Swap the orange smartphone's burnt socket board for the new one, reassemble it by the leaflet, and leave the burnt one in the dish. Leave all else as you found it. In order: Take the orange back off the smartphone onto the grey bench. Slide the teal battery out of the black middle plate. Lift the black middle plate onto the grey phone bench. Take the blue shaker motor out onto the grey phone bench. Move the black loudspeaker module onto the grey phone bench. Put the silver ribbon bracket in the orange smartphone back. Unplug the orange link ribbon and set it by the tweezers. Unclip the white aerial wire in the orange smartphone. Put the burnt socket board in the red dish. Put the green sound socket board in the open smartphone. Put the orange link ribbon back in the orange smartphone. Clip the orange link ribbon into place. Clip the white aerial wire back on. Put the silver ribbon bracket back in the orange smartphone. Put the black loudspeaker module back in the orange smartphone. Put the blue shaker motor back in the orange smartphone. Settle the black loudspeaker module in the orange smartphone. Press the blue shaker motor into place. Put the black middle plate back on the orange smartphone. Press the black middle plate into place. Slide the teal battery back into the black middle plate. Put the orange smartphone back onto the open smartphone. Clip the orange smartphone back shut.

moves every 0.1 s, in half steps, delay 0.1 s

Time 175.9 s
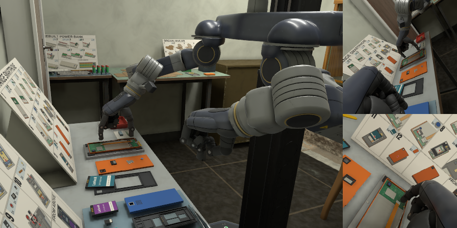C516 R459581459500600500407500464055t515499624i515594625m507543574r490540566l479539560e469546545 L515557377477594525562534429000t521456580i517452624m506456575r490460566l478461560e607548366

R499512506484502494500
R501510504489500495500
R501508502
R501506502
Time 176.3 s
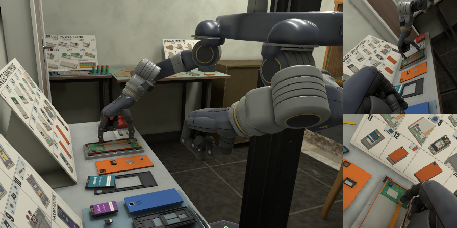C516 R459583459504599489406500465055t515499624i515594625m507543574r490540566l479539560e473550551 L515557377477594525562534429000t521456580i517452624m506456575r490460566l478461560e607548366

R501506502
R501504502
R501502502500498500500
R501502502500494500500
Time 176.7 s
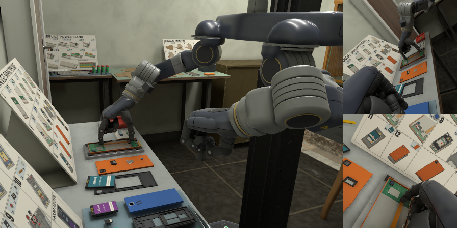C516 R459584459505599489406500465055t515499624i515594625m507543574r490540566l479539560e473551551 L515557377477594525562534429000t521456580i517452624m506456575r490460566l478461560e607548366

hold
R501504502500498500500
R501506502
R501508502
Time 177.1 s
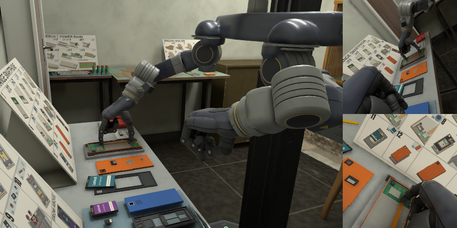C516 R459585459505599489407500462055t515499624i515594625m507543574r490540566l479539560e473551552 L515557377477594525562534429000t521456580i517452624m506456575r490460566l478461560e607548366

R501510502t499501500
R501510502
hold
Ri501500501
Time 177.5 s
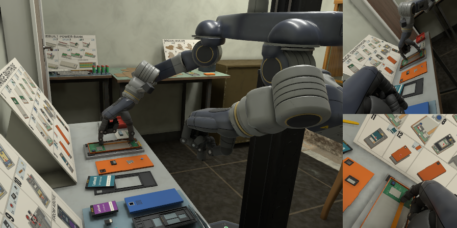C516 R459585459504599488407500462055t515499624i515594625m507543574r490540566l479539560e474552552 L515557377477594525562534429000t521456580i517452624m506456575r490460566l478461560e607548366

R502510503
hold
R501510502
Rt500500501i500502500
R501506502
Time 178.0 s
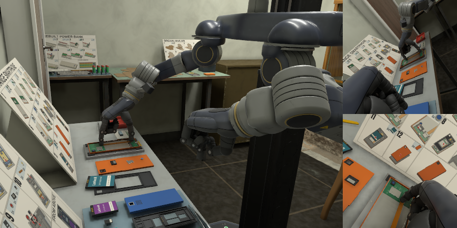C516 R459585459504599488407500462055t515498624i515594626m507543574r490540566l479539560e474552552 L515557377477594525562534429000t521456580i517452624m506456575r490460566l478461560e606548366

R501504502i500503499
R501502502
R501498502t500504500i500498500r500500499
R501494502t500512501i500489502m500500497r500500497l500500498
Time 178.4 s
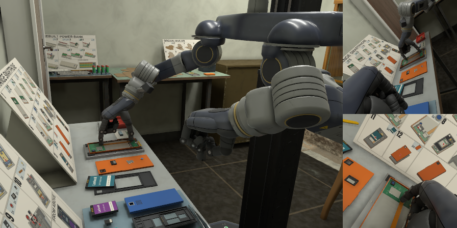C516 R459585459505599489407500462055t515499625i515595626m507543574r490540566l479539560e474552552 L515557377477594525562534429000t521456580i517452624m506456575r490460566l478461560e606548366

R501488502t500516500i500485501
R502482503t500510501i500491501m500500497r500500497l501500497
R502478503t500490499i500510498m500500502r500500502l500500502
R501478502r500500502l500500502e492484496
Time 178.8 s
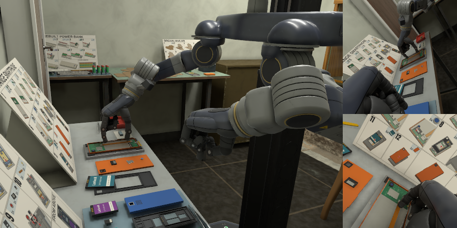C516 R459582459505599489407500462036t515512626i515582627m507543571r490540563l479539557e473551551 L515557377477594525562534429000t521456580i517452624m506456575r490460566l478461560e607548366

R503478501e491482497
hold
R501496502
hold
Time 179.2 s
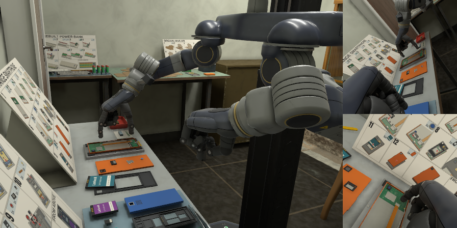C516 R459578459505599489407500462056t515498625i515595625m507543574r490540566l479539559e472548551 L515557377477594525562534429000t521456580i517452624m506456575r490460566l478461560e607548366

hold
R501510502t500503500i500497500
R500520500500502500500t500507501i500491501m500500499
R500524500t500502500i500498500m499500500
R498520501t500508501i500490501m500500499
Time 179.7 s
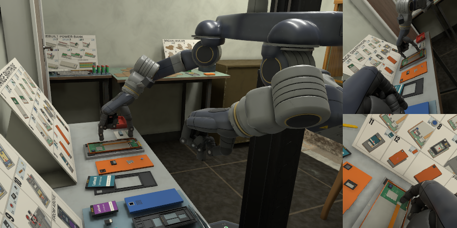C516 R459581459505599489407501463050t515502625i515590626m507543574r490540566l479539559e472549551 L515557377477594525562534429000t521456580i517452624m506456575r490460566l478461560e607548366

R499514503t500498499i500503499m500500501
R499508503
R499504506i500506499
hold
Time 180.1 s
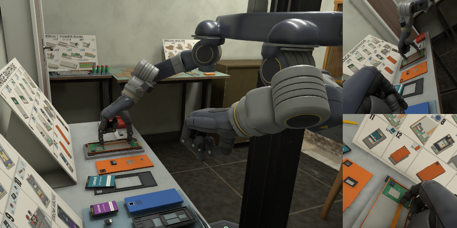C516 R458584459505599489407500463051t515502625i515591625m506543574r490540566l479539559e473551551 L515557377477594525562534429000t521456580i517452624m506456575r490460566l478461560e607548366

R500500507
R500500507
R499498506
R499498506
